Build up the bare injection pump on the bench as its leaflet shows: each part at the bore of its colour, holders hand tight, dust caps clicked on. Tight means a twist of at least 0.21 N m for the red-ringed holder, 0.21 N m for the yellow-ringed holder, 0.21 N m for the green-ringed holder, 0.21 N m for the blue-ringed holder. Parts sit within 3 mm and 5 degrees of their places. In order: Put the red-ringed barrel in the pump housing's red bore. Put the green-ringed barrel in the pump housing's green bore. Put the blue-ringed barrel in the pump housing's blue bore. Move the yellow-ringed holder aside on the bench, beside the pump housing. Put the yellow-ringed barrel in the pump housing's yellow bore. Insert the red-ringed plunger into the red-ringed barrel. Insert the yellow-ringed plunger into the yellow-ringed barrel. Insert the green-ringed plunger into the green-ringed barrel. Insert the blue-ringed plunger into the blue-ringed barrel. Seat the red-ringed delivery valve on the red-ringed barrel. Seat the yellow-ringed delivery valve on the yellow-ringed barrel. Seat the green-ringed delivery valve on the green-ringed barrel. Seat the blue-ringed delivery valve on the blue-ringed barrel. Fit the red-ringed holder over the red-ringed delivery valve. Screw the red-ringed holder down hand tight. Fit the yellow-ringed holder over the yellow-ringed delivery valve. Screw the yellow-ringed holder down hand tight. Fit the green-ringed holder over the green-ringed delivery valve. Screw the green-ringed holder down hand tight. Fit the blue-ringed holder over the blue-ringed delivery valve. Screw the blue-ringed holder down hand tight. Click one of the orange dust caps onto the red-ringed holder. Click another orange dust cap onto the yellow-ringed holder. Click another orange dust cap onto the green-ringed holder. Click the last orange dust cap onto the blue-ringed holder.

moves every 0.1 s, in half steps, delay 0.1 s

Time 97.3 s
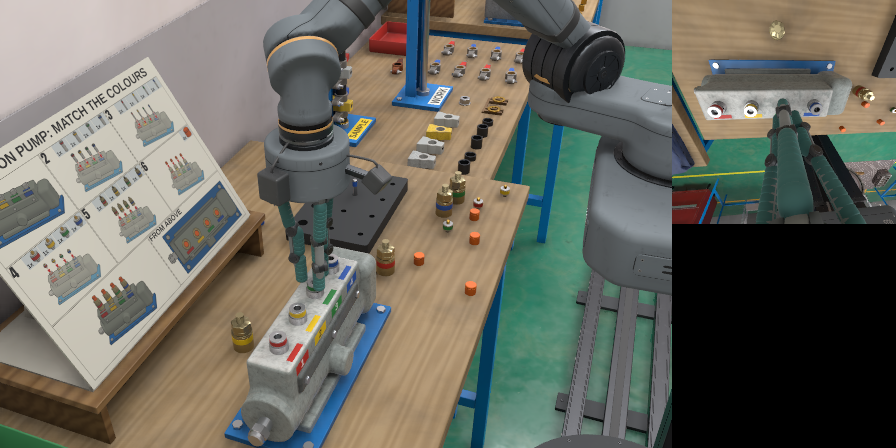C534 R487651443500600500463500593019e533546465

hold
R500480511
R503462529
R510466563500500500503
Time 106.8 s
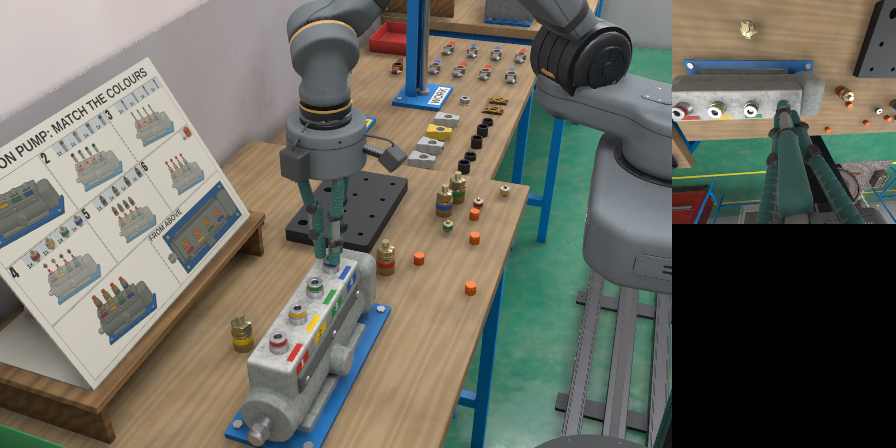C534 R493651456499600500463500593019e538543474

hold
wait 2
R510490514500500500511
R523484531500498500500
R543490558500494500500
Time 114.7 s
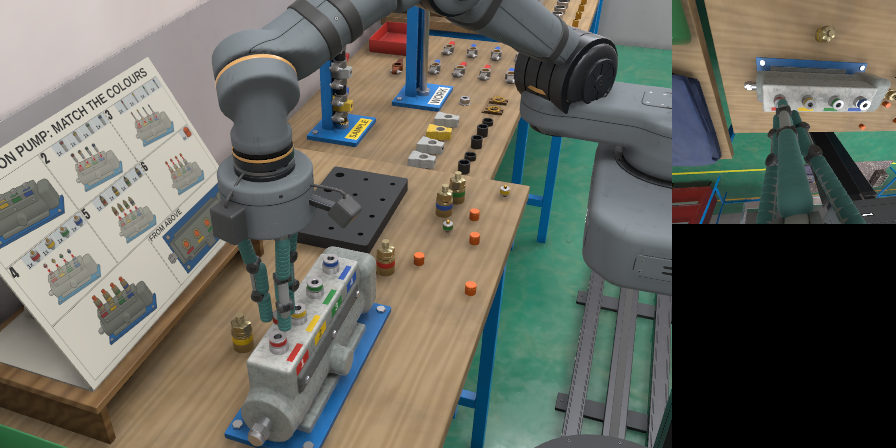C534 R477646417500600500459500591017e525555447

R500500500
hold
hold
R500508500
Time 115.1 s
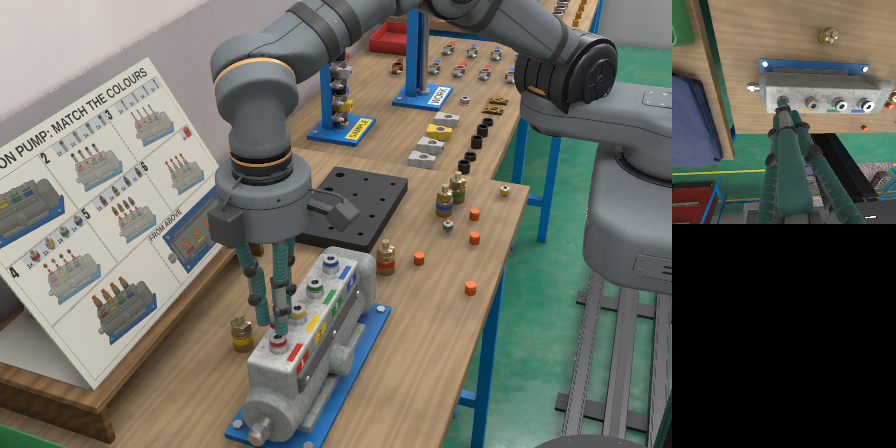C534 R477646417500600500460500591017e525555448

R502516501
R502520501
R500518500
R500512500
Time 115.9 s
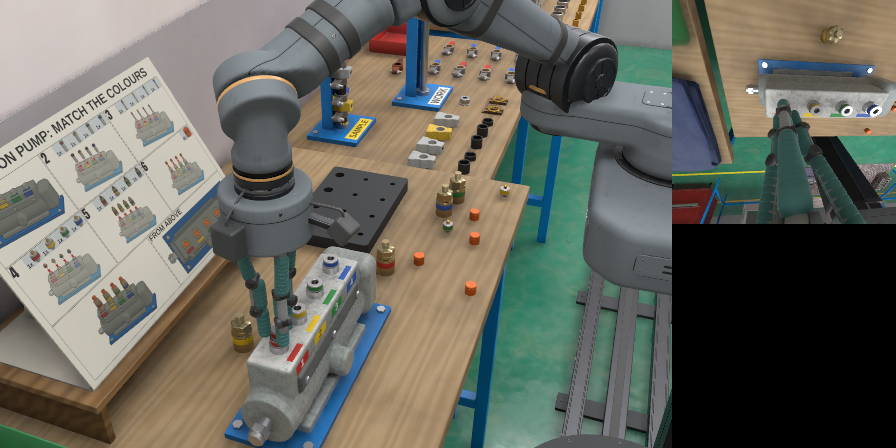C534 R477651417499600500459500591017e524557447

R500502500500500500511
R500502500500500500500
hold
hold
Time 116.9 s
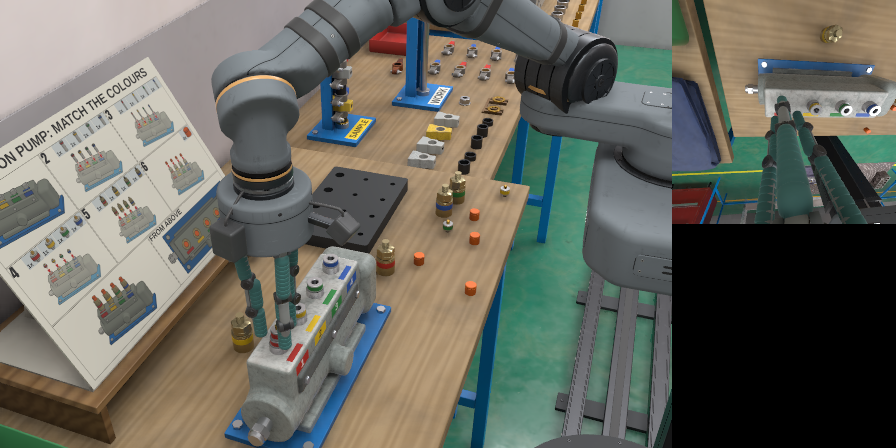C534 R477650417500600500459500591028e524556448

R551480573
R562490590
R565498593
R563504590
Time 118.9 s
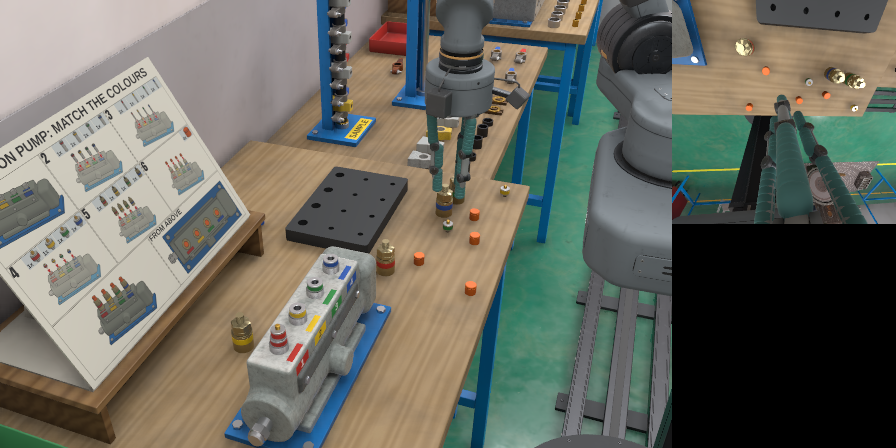C534 R545656510500600499459501591031e579533508

R564520588e537514545
R562522590e536514547
R560522589e531516549
R560524587
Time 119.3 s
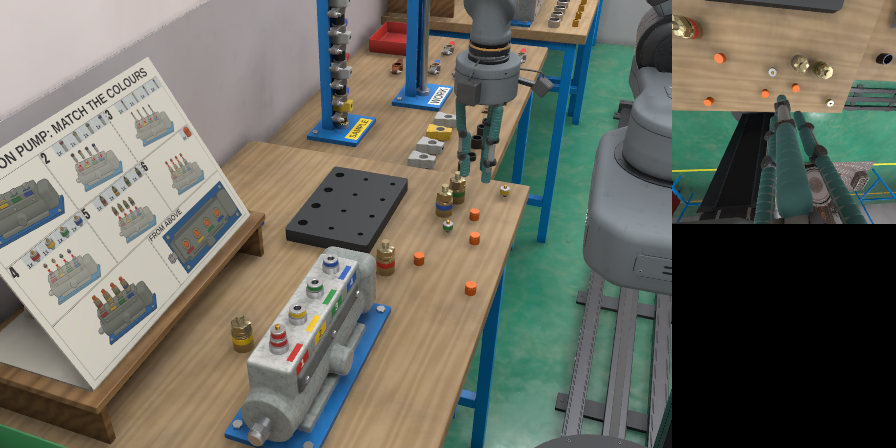C534 R559661529500600499459501591031e587536518

R557526584
R550524575
R543522564
R532518547
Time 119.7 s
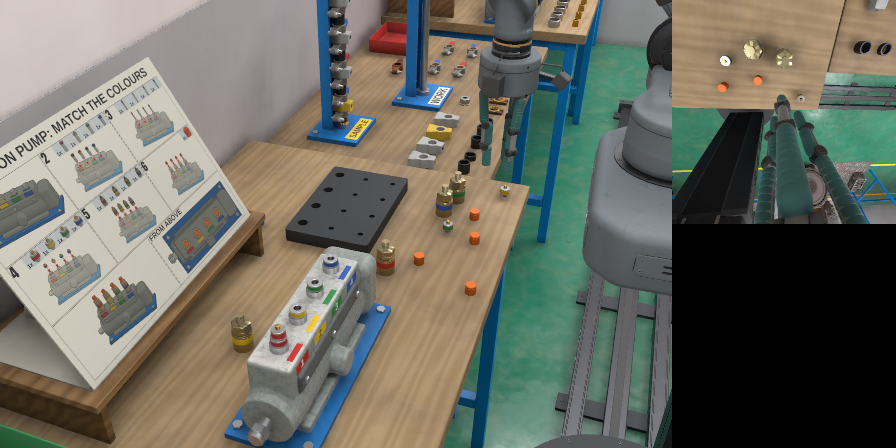C534 R572667546500600499459501591031e593540529

R520514533
R509508516
R502504505
R500500500
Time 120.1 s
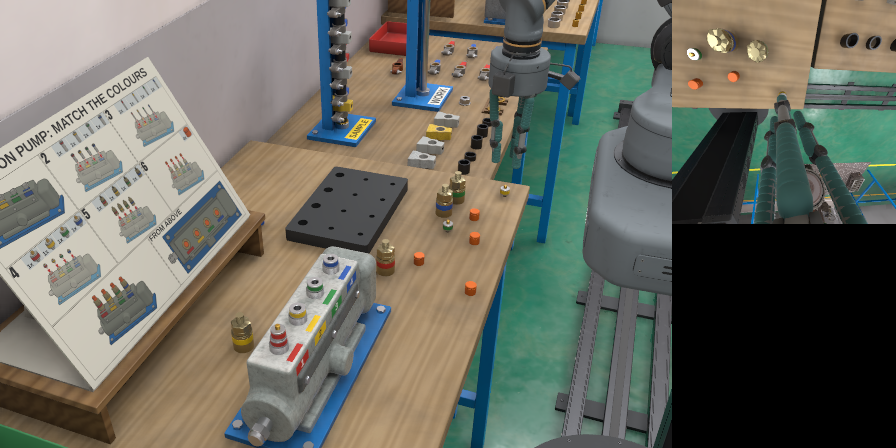C534 R576669552500600499459501591031e594542533

hold
hold
hold
R500524500
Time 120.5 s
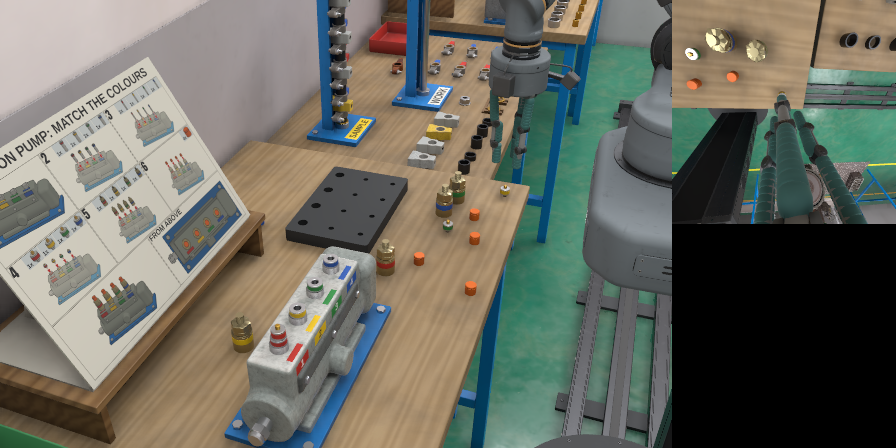C534 R576669552500600500459500591031e594542532

R500546500
R500558500
R497556501
R500548500
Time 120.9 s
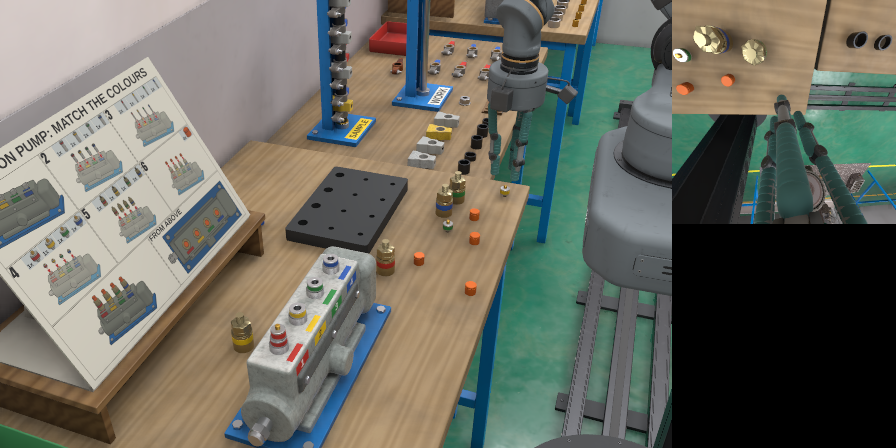C534 R576679552500600499459501591031e588550538

R500536500
R500522500
R500510500
hold
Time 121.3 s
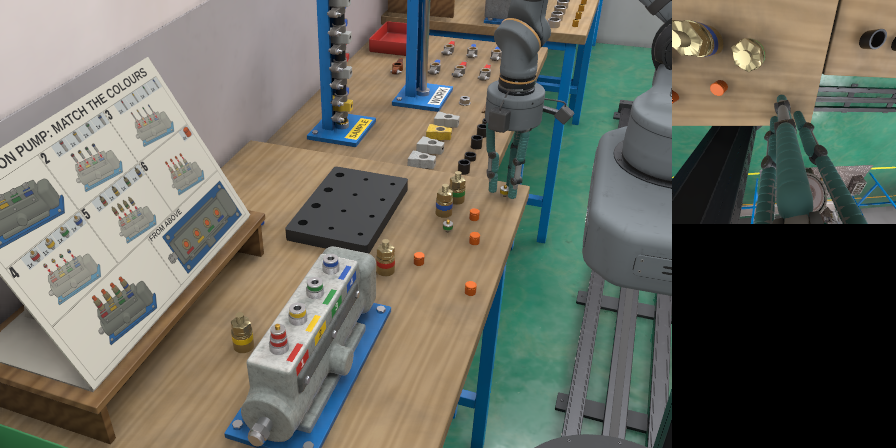C534 R576686552500600500459500591031e586554541

hold
R500500500500500500481
hold
hold
hold
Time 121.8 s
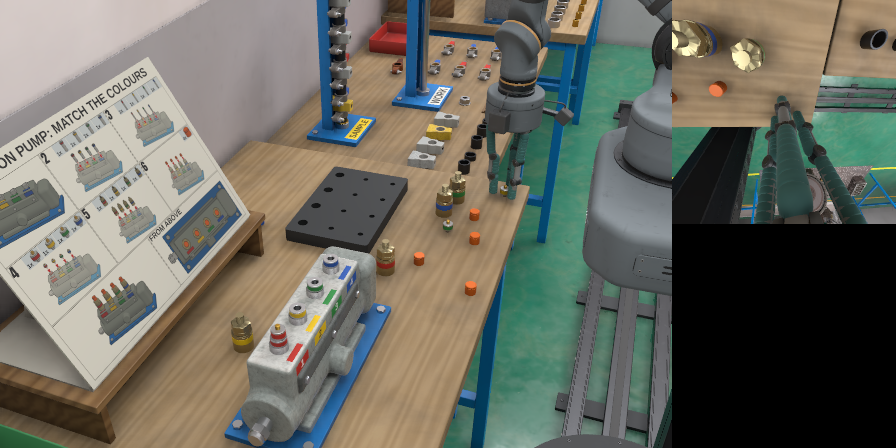C534 R576686552500600500459500591021e585555541

hold
hold
hold
hold
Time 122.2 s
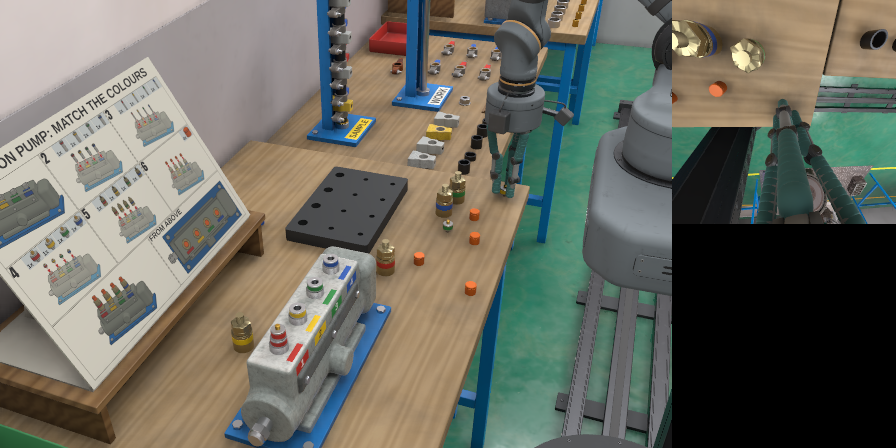C534 R576686552500600500459500591017e585555541

R494474492
R486448478
R469438455
R453442435
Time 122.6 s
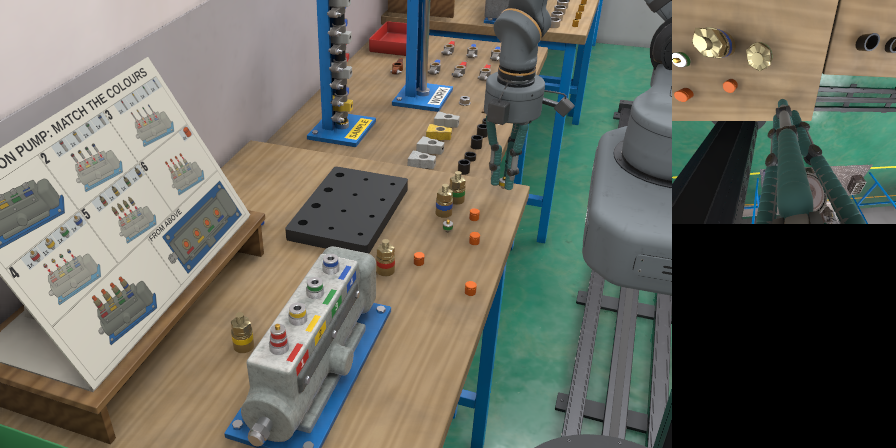C534 R574679549500600500459500591017e586550537

R443448422
R441454415
R440460413
R437464414
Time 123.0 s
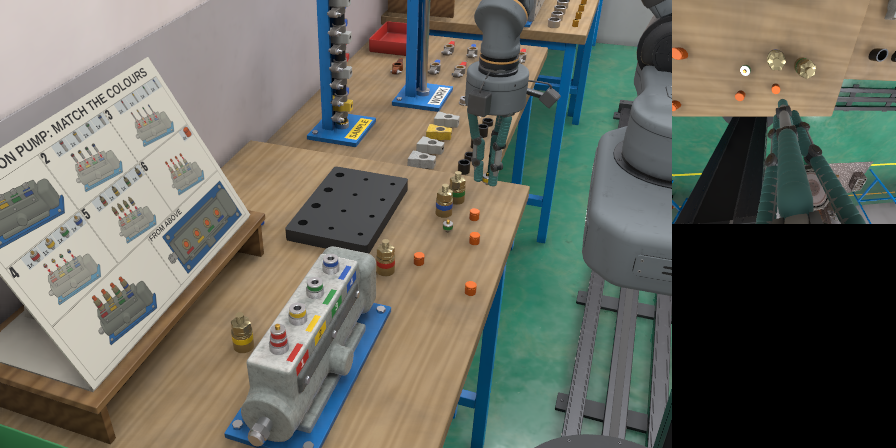C534 R559667530500600501459499591017e581538519

R435466413
R435468413
R436470412
R436472412e480494455
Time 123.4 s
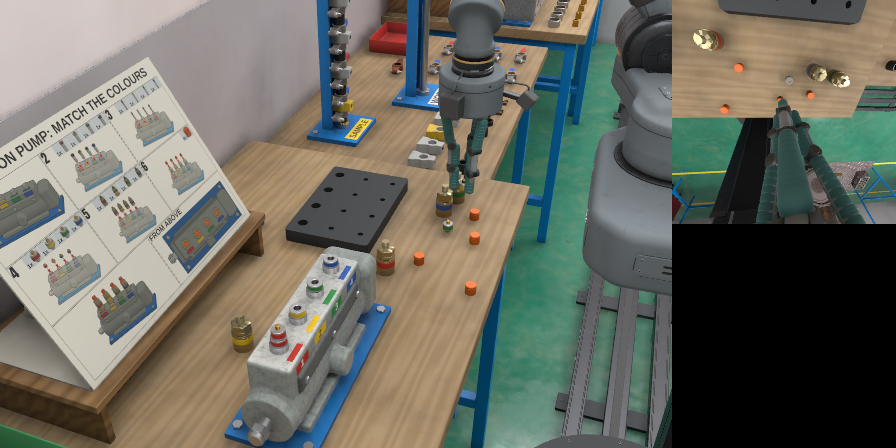C534 R547660514500600501459499591017e577535510

R434472411
R436474412
R434476411
R434476411
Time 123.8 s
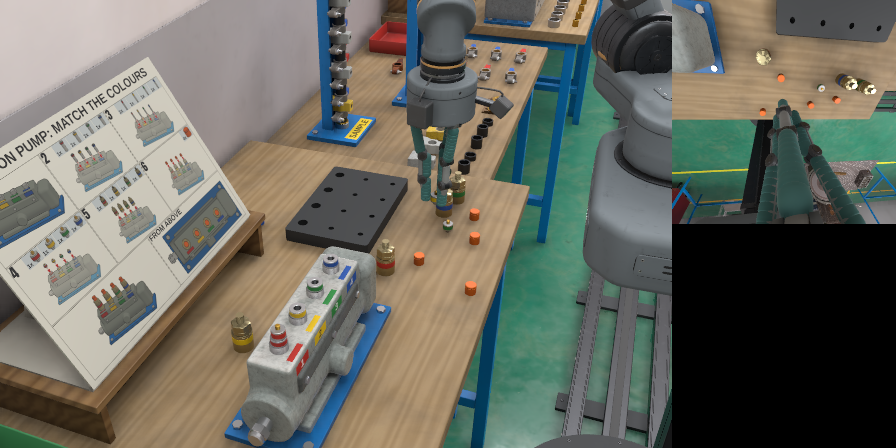C534 R533655495500600500460500591017e571534500

R436478412
R435480413
R435480413
R433482413
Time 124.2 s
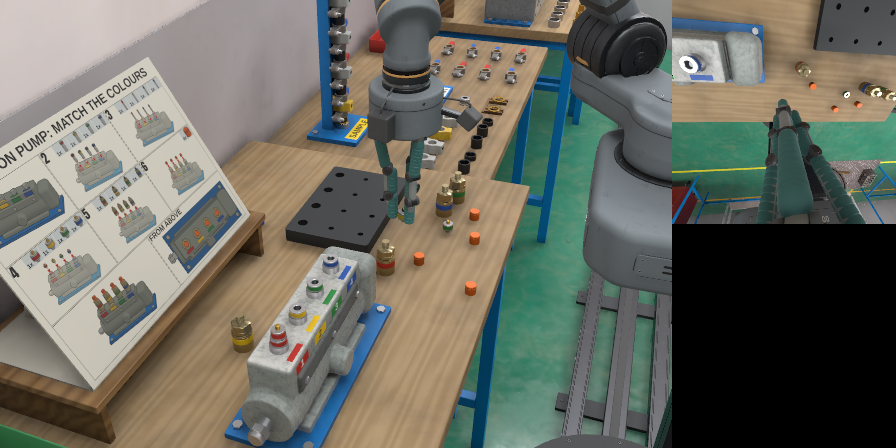C534 R516649474501600500459500591017e559536488

R434484411
R434484411
R434486411
R434488411
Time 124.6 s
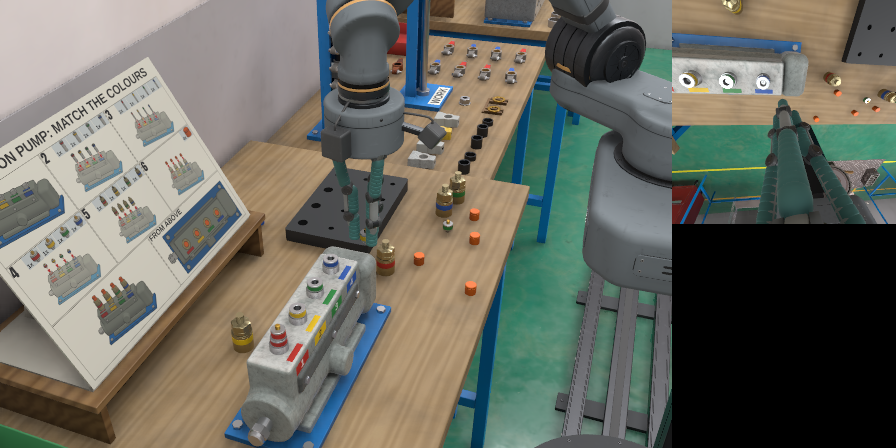C534 R503646457501600500460500591017e550539480

R434492411e452534445
R437496414e450536442
R444500423
R451506434
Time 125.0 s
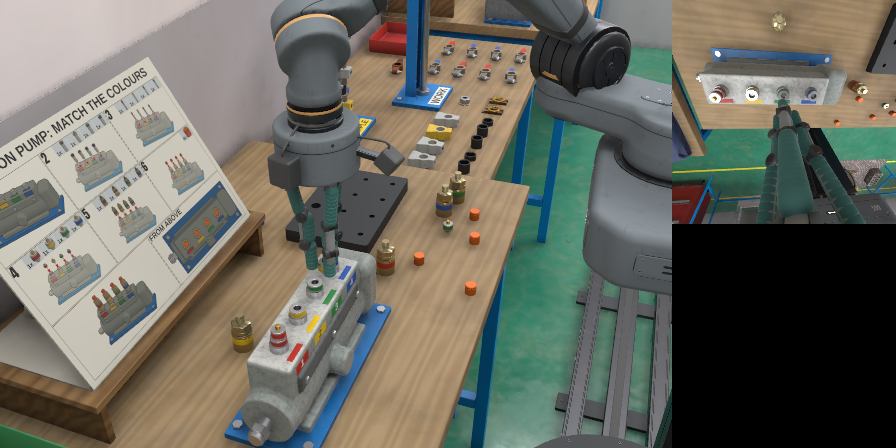C534 R488645437501600500460500591017e535547464

R464510453
R477510470
R488504485
hold
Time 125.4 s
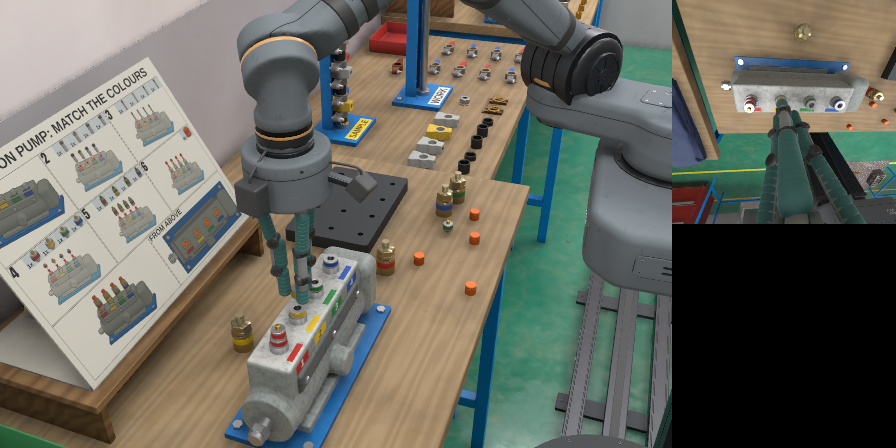C534 R482646430500600500459500591017e530551458

R500500500
hold
R500502500
R500508500
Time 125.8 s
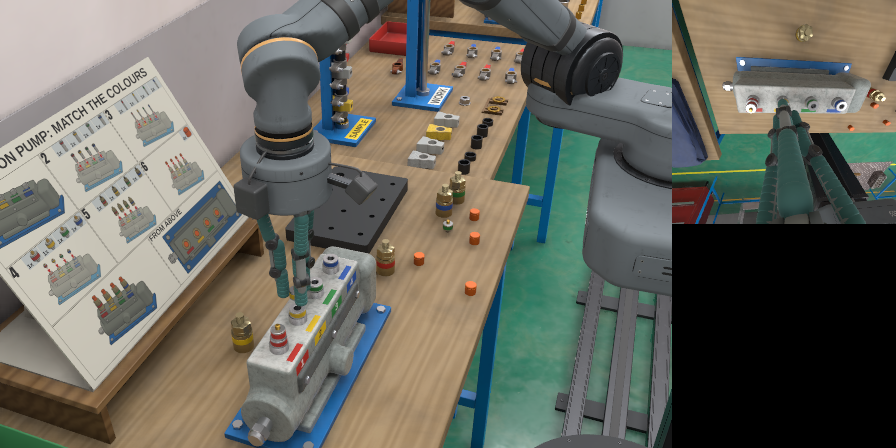C534 R482647430500600500459500591017e530551458

R500514500
R500518500
R500518500
R500514500
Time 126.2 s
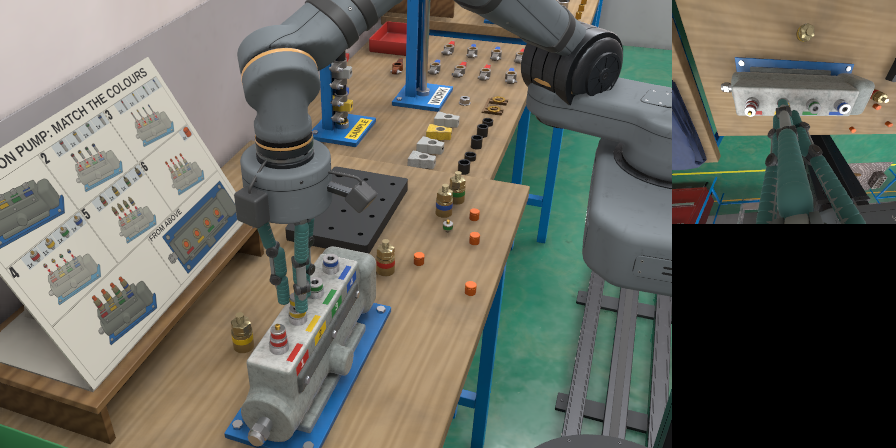C534 R482650430500600500460500591017e529553457

hold
R500502500
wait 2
R500502500500500500514
R500502500500500500511
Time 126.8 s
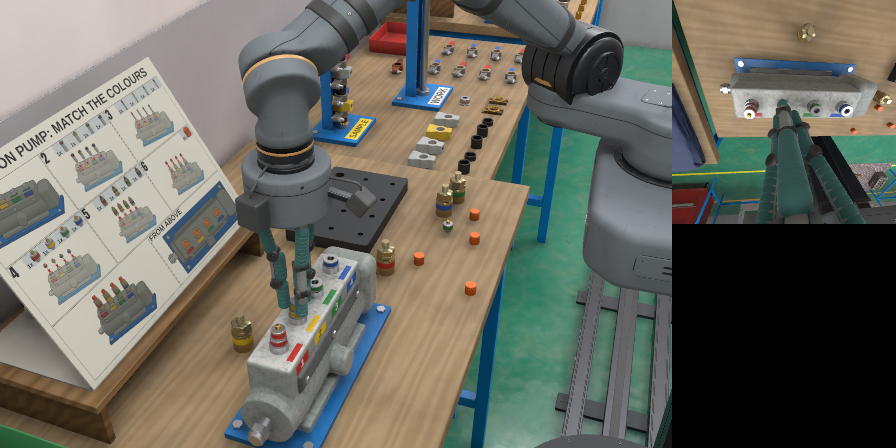C534 R482651430500600500459500591017e529553457

hold
hold
hold
hold
R502476505
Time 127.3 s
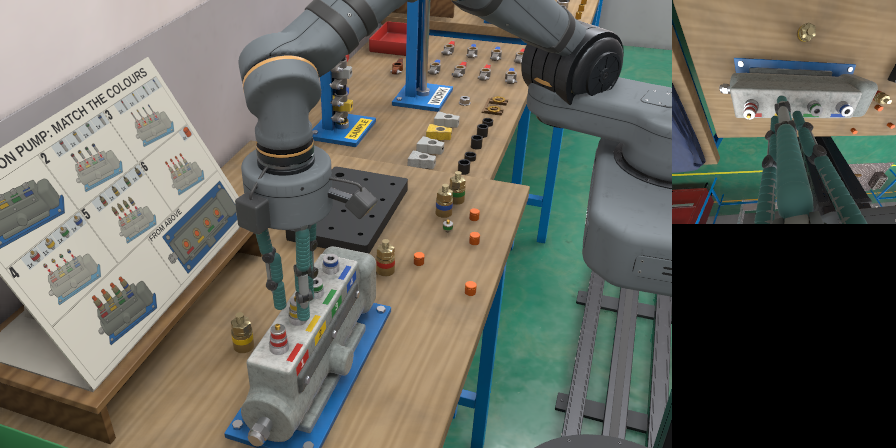C534 R482651430500600500459500591028e529553457

R508456513
R525458538500500500503
R541474563
R552492582
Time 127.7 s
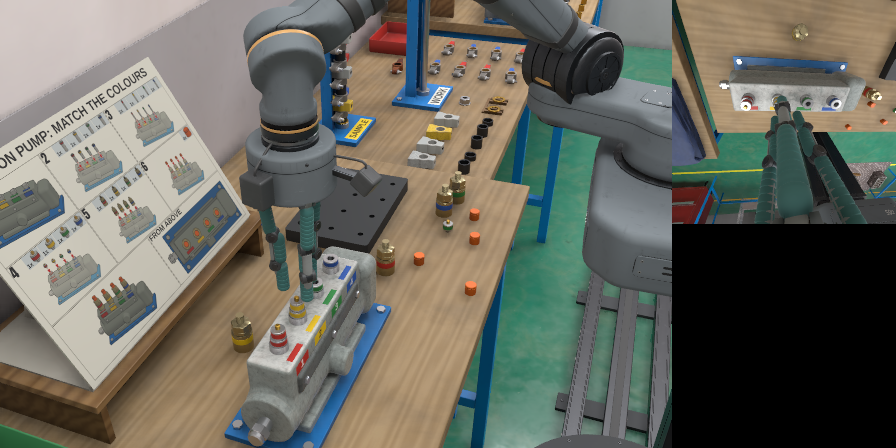C534 R486644435499600500459500591030e535546464

R557506590
R557514590
R558518588
R558522588
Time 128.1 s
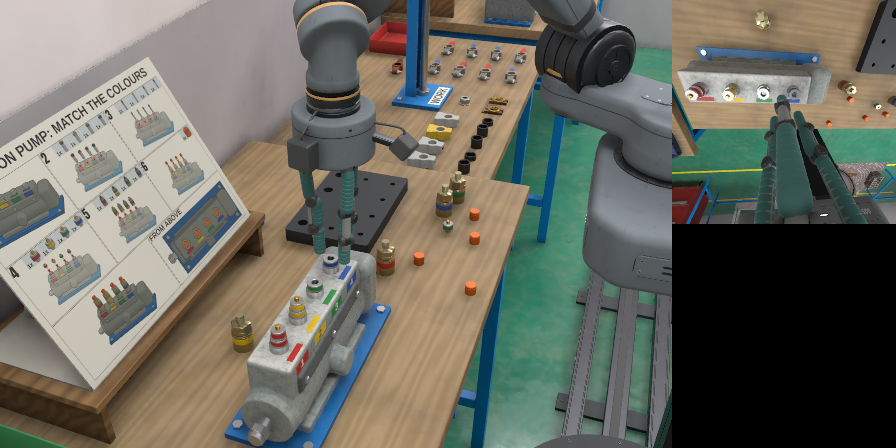C534 R497645452499600500459500591031e544542474

R557526590
R556528588e538494549
R556528588e540500550
R556528588e536498547
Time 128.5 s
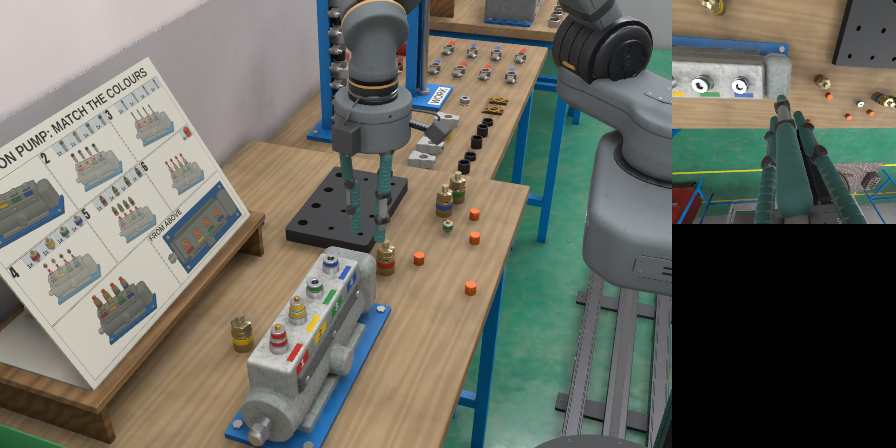C534 R511651473499600500459500591031e556539488

R556530588
R554532587
R554530587
R556530588
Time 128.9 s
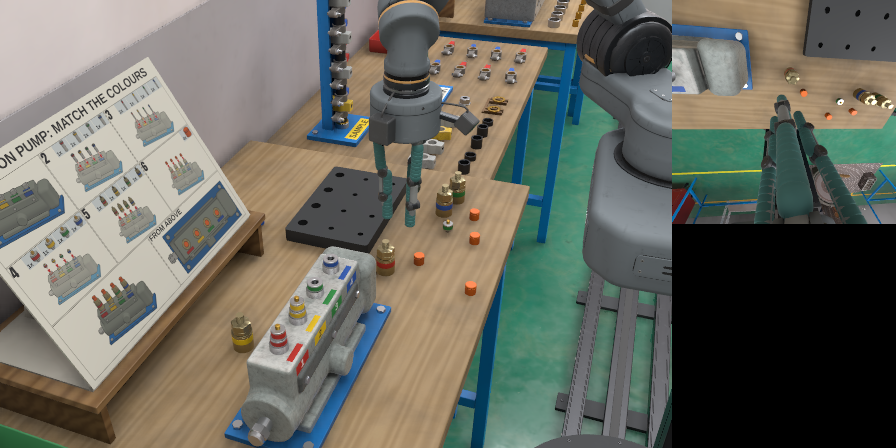C534 R522657489500600500459500591031e561538496

R557532586
R555532585
R552530582
R546526574
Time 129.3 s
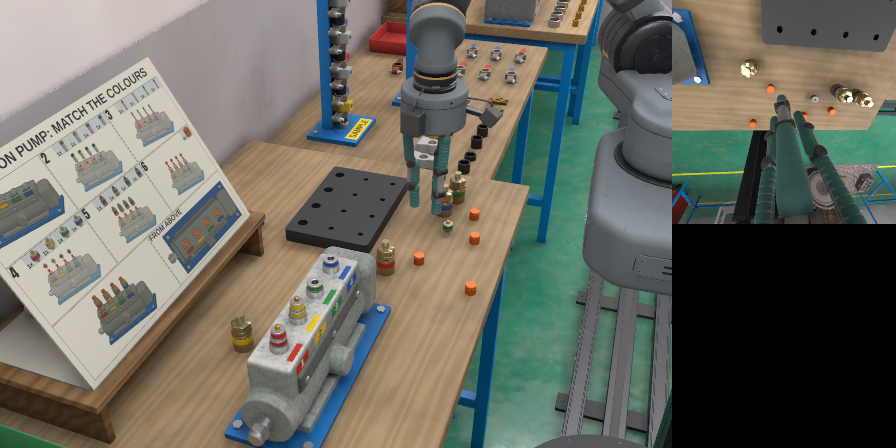C534 R536664510500600499459500591031e567540508

R538522560
R529516544
R518510532
R509504516
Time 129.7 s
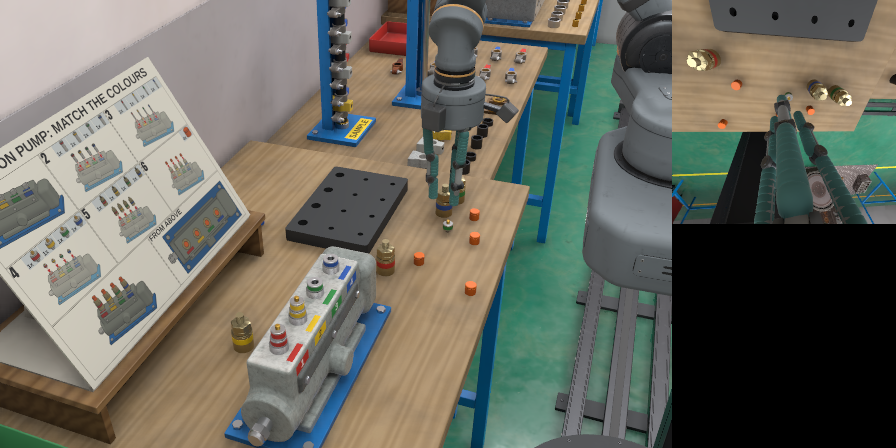C534 R544669522500600499459501591031e569542515

R502502505
hold
R500500500
R500502500
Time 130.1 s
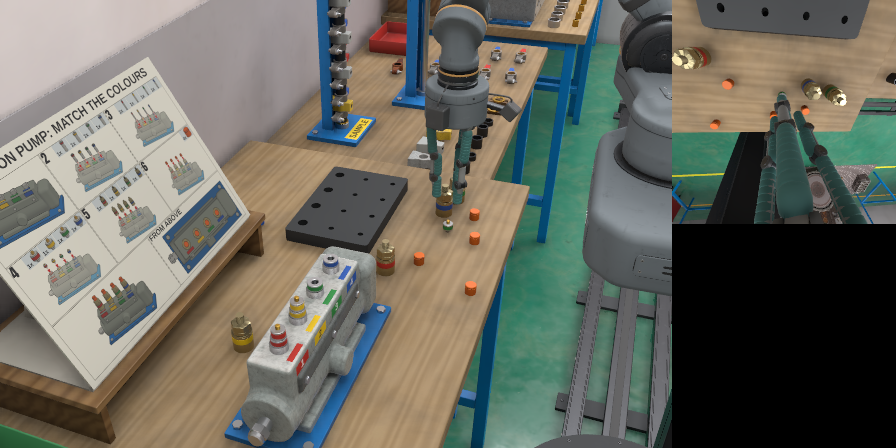C534 R544669523500600500459500591031e569542516

R500522500
R500544500e474532508
R500558500e471546509
R500558500e467548510
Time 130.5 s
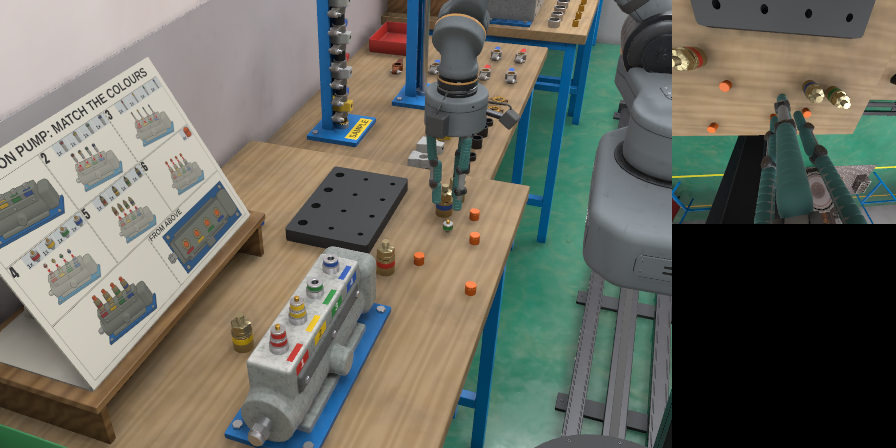C534 R544676523500600500459500591031e564548517

R500548500
R498534499
R500520500
R500510500
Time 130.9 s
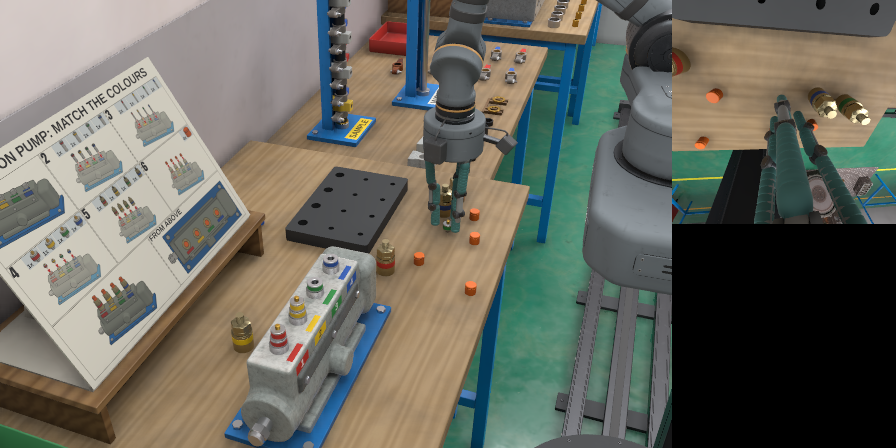C534 R544685523500600500459500591031e560554518

R500504500
hold
hold
R500500500500500500481
hold
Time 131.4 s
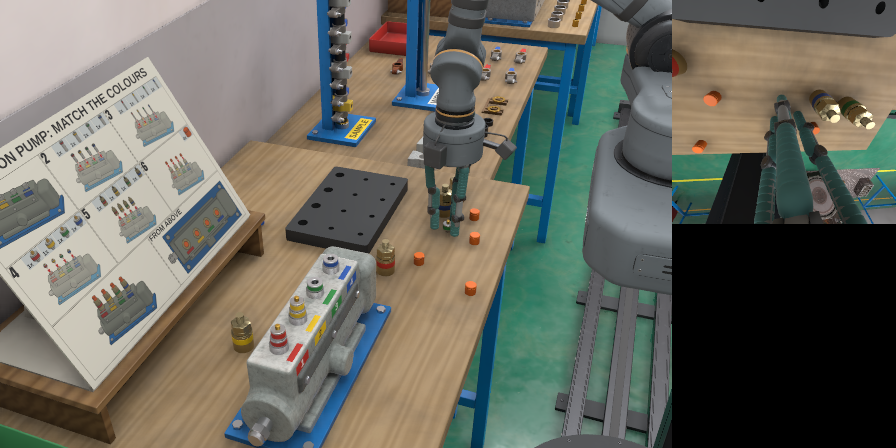C534 R544686523500600500459500591031e559555518

hold
hold
hold
hold
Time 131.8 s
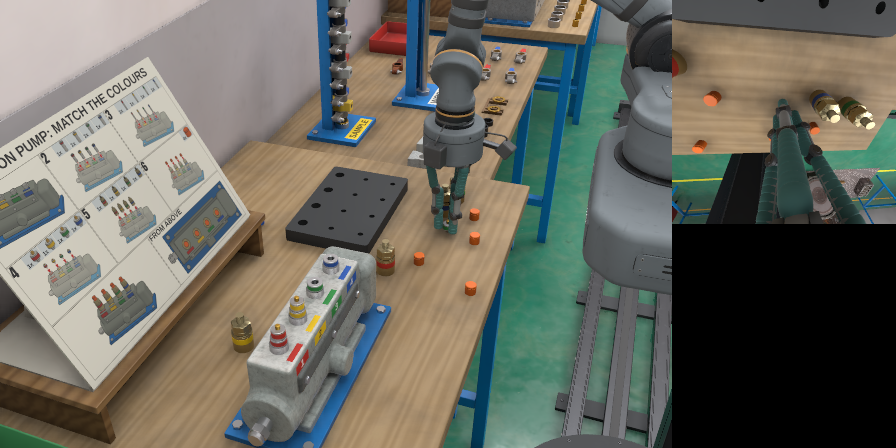C534 R544686523500600500459500591017e559555518

hold
hold
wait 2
R494474492
R488448481
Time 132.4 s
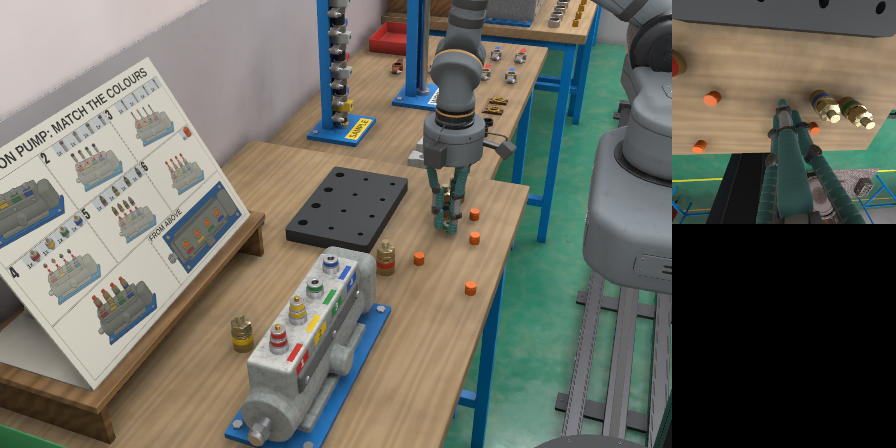C534 R544686523500600500459500591017e559555518

R474434459
R461434437
R450438425
R447442422
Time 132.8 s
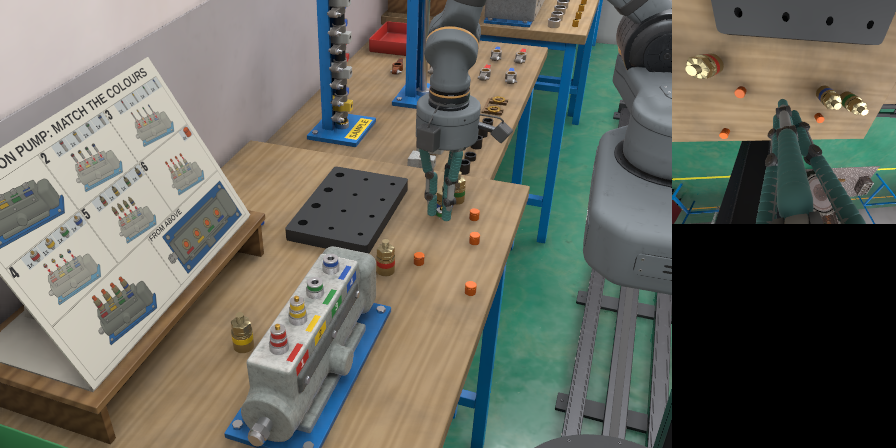C534 R537672513500600500459500591017e562543508

R448446420
R446448419
R445450417
R445454417
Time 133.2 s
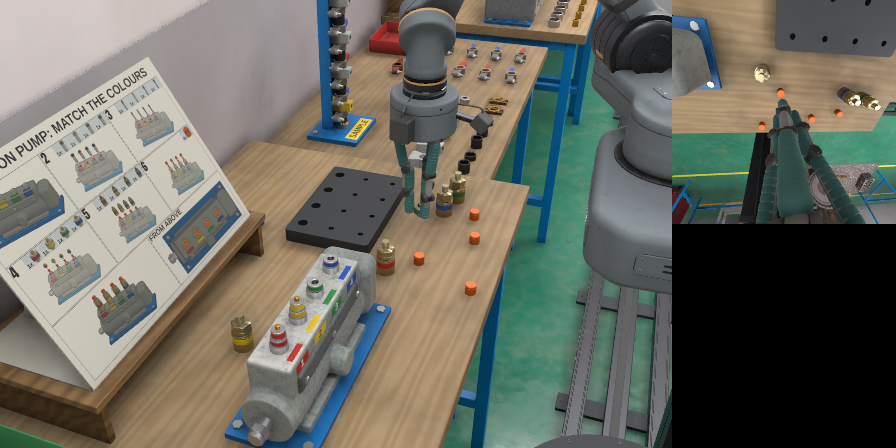C534 R527661499500600500459500591017e561539500

R445456417e482502462
R443458416
R443462414
R442466414
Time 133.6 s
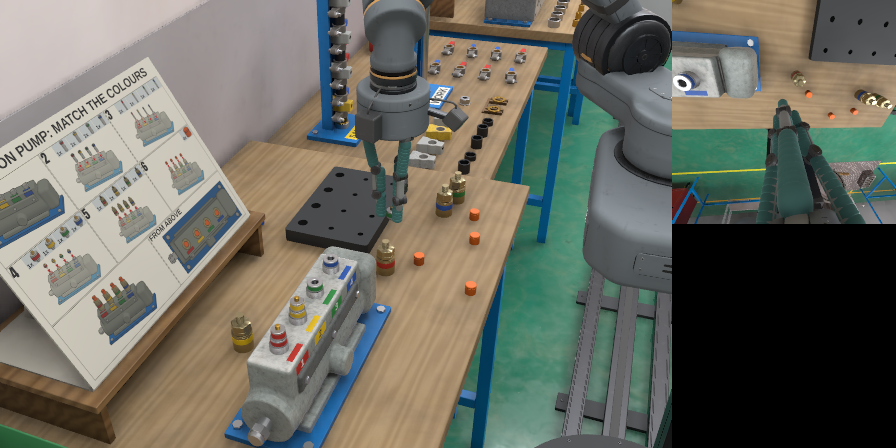C534 R513650479500600500459500591017e555538489

R442468414
R440472413
R440480413
R443488416
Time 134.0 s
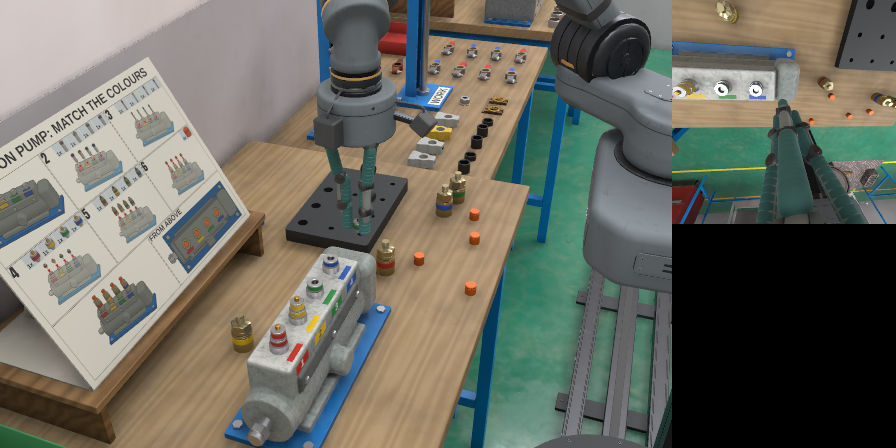C534 R501644462501600500460500591017e548540481

R450498425
R458508438
R470518458
R480522474
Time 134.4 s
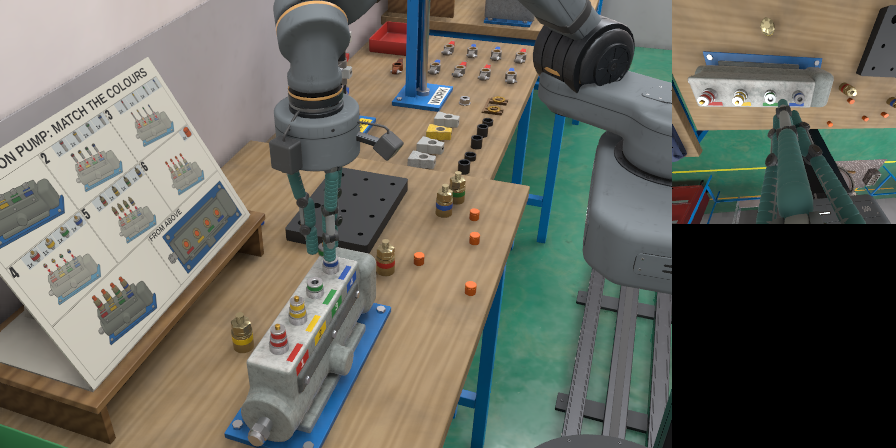C534 R490643446501600500460500591017e538545470

R491514488
hold
hold
hold
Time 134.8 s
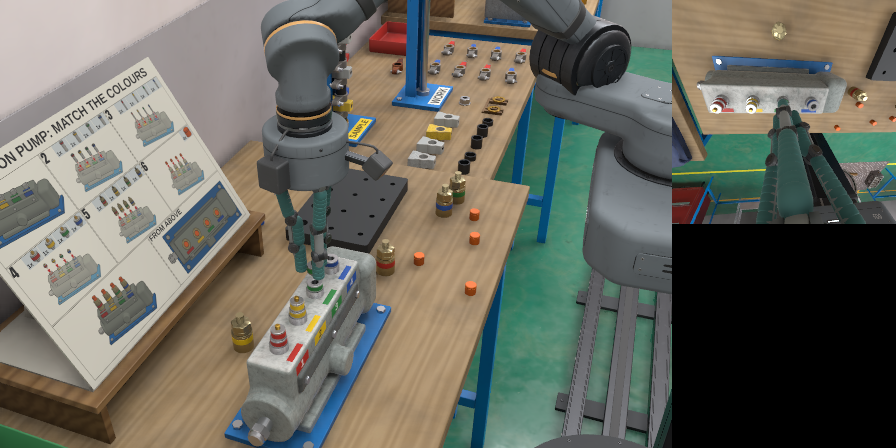C534 R487647443500600500459500591017e535547467

R500508500
R500516500
R500518500e498516499
R500516500
